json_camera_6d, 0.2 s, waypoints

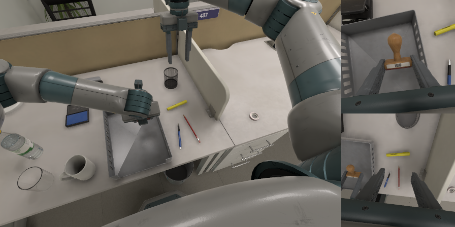R 34 -231 651, 3 72 70, 96 -21 17, 64. L -122 21 682, -12 18 98, 96 -21 16, 61. Camera 681, 0 -57 -82
{"right": {"position": [0.034, -0.231, 0.651], "rotation": [-0.268, -0.665, 0.697, 0.963, -0.207, 0.174], "gripper": 0.064}, "left": {"position": [-0.122, 0.021, 0.682], "rotation": [-0.234, -0.961, 0.150, 0.964, -0.210, 0.162], "gripper": 0.061}}

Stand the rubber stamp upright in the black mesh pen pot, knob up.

{"right": {"position": [-0.044, -0.204, 0.649], "rotation": [-0.239, -0.578, 0.780, 0.970, -0.174, 0.168], "gripper": 0.064}, "left": {"position": [-0.087, -0.047, 0.689], "rotation": [-0.143, -0.976, -0.167, 0.972, -0.170, 0.161], "gripper": 0.051}}
